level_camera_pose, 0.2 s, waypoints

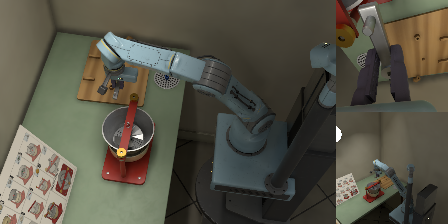R -126 1242 921, 0 100 1, -99 0 15, 15. Base. Camera 1473, 4 84 55, 100 -4 0
R468810480500600501401500515015 B500500500

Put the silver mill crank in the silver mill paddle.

R471810468500600500401500514000
